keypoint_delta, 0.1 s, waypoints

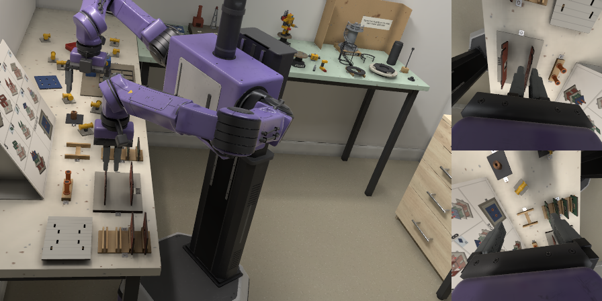R -288 682 1302, 0 100 0, 100 0 3, 94. L -160 746 1038, 0 100 0, -98 0 -19, 15. Base. Camera 863, 10 53 84, 98 -19 0

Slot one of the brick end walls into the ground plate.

R500500499501500502501500502 L549500420502500500502500500 B500500500
